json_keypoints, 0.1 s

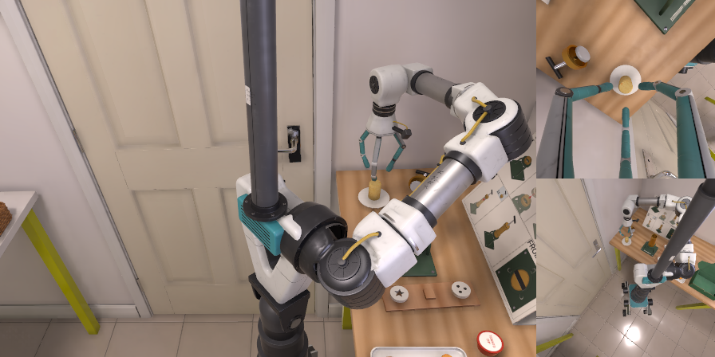R 468 129 118, -1 0 -100, -89 46 0, 56, tips 0 -34 199, 30 17 199, -30 17 199. Base. Camera -338 -556 985, 40 65 -65, 81 -58 -7
{"arm": {"points": [469.1, 129.4, 237.6, 502.4, 111.8, 117.5, 434.6, 146.5, 117.8], "thumb": [0.0, -34.3, 199.4], "index": [29.9, 17.2, 199.2], "middle": [-29.8, 17.4, 199.4]}, "base": [0.0, 0.0, 0.000]}

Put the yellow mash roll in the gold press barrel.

{"arm": {"points": [469.0, 129.7, 235.2, 502.6, 112.5, 115.1, 434.9, 147.0, 115.3], "thumb": [0.0, -34.1, 199.0], "index": [30.2, 17.1, 199.2], "middle": [-30.0, 17.9, 199.3]}, "base": [0.1, -0.1, 0.000]}
